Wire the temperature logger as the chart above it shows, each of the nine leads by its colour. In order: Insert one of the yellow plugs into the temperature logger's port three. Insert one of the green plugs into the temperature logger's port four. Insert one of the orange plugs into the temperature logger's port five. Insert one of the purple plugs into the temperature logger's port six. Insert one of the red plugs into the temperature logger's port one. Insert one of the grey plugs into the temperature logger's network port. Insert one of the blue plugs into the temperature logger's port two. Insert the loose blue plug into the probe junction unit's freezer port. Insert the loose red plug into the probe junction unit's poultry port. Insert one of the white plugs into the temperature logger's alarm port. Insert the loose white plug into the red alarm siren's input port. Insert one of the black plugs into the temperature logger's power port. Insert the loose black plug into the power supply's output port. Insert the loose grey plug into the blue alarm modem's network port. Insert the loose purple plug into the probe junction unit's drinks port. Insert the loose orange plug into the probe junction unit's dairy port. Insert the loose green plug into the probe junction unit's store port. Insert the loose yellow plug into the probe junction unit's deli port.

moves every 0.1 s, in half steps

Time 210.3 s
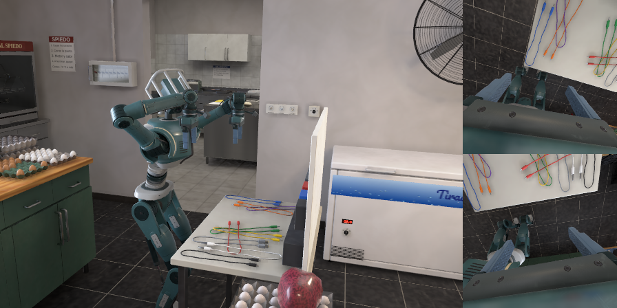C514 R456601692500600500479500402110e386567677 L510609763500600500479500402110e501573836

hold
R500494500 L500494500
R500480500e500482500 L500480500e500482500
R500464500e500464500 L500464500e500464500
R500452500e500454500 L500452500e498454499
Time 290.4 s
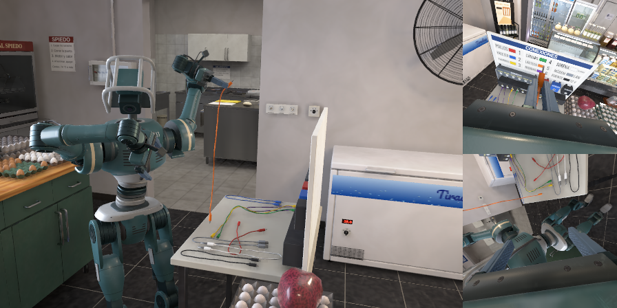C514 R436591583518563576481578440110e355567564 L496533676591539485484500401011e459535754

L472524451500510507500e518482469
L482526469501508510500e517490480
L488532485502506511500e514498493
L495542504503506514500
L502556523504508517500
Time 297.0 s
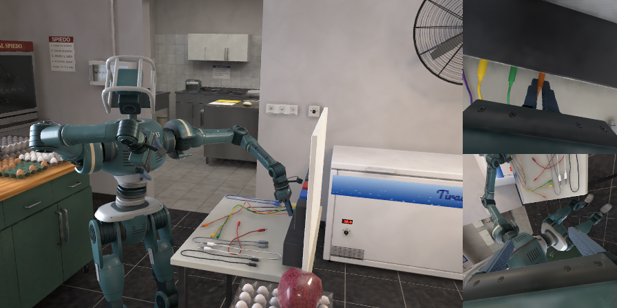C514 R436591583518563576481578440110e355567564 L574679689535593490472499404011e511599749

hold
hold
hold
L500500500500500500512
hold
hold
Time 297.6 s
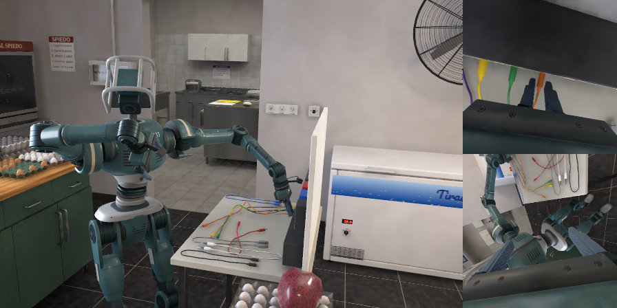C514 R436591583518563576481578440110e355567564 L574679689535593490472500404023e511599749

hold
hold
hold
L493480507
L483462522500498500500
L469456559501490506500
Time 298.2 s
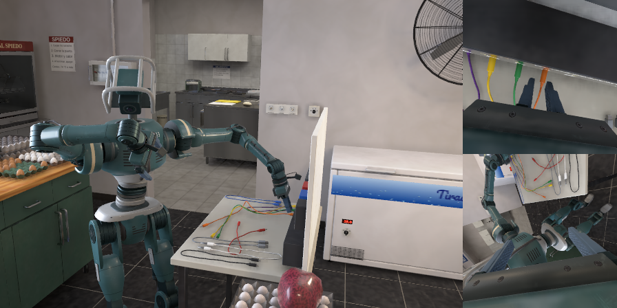C514 R436591583518563576481578440110e355567564 L571674692535593490474500404023e509597752

L461464594502482511493
L462480618502476516500
L463496628503472518500
L464506629503468518500e445482548
L465516625503470518500e451490540
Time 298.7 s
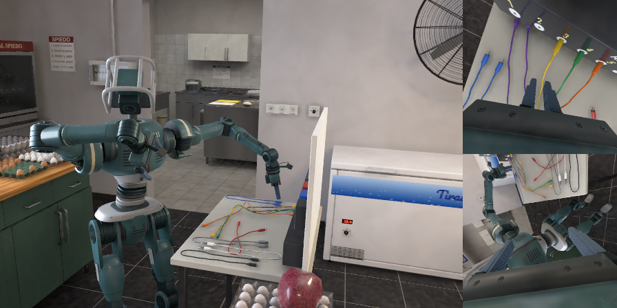C514 R436591583518563576481578440110e355567564 L562671724522598499499499400016e495591767

L467536614501476517500
L472554599500482512500
L482558565500488507500
L492550531
L498530506
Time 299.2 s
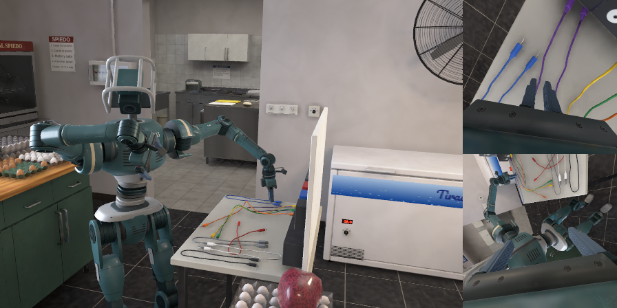C514 R436591583518563576481578440110e355567564 L557684743514599501510500401016e490590770

L500514500
hold
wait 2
L500502500500502500500
L498506499500506500500
L498510499500510500500
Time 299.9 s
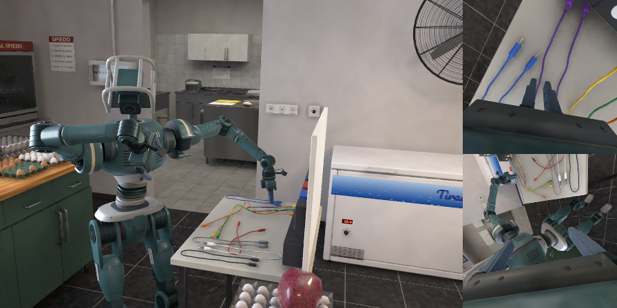C514 R436591583518563576481578440110e355567564 L557685742514599501508500400016e491591770

L499512497500510500500
L499512497500510500500
L499512497
L498512499
L500512500
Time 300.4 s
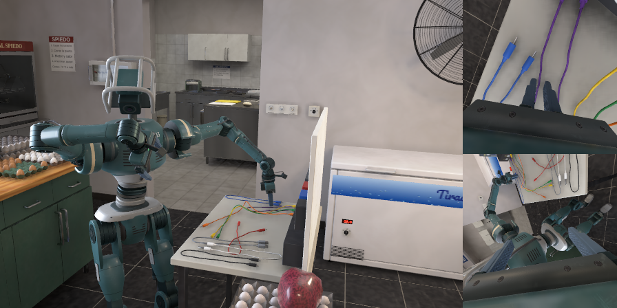C514 R436591583518563576481578440110e355567564 L556688742514599500502500400016e492591769

L500510500
L500510500
L500512500
L500512500
L500512500
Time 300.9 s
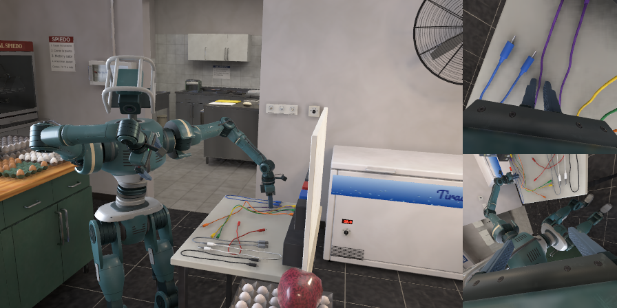C514 R436591583518563576481578440110e355567564 L556691742514599500502500400016e494592768

L500500500
hold
hold
hold
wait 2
L501500498500500500484
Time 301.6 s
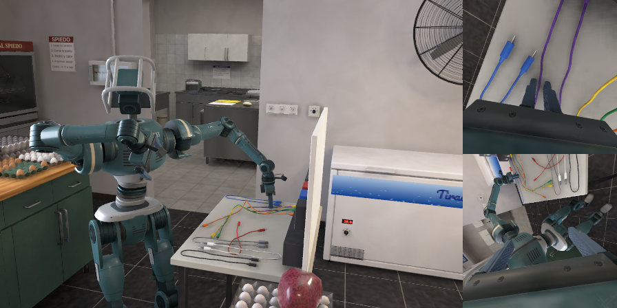C514 R436591583518563576481578440110e355567564 L556691742514599500502500400016e494592768

hold
hold
hold
hold
hold
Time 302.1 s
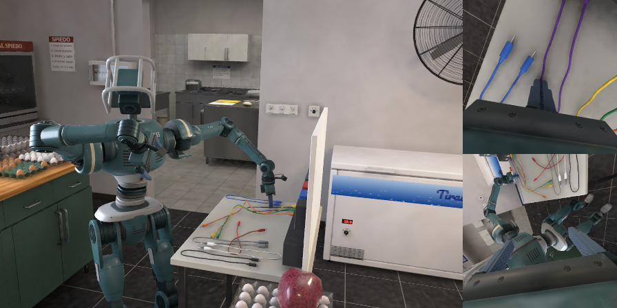C514 R436591583518563576481578440110e355567564 L556691742514599500502500400003e494592768

L493486503
L480474506
L455472511
L435478515
L423488520
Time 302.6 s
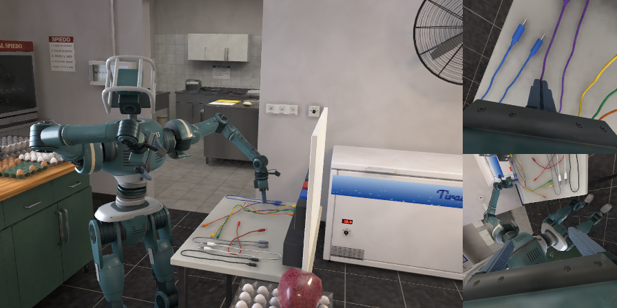C514 R436591583518563576481578440110e355567564 L546686744514599500502500400003e486588773

L423498520
L438510515e463486517
L460518510e479500510
L481514504e493500503
Le500498500
